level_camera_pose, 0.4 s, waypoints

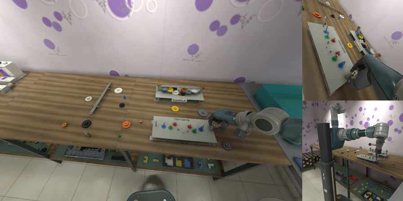R 310 505 279, -2 100 2, -49 -2 87, 9, tips 15 30 124, 15 63 126, 7 44 64, -10 42 57, -22 41 51. Base. Camera 592, 0 74 67, 100 0 0
R578626320498600502451498587009t500500500i500500500m500500500r500500500l500500500 B500500500

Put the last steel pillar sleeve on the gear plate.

R577624320498600502451498587011t500498500i499502500m500498506r500498505l501498505
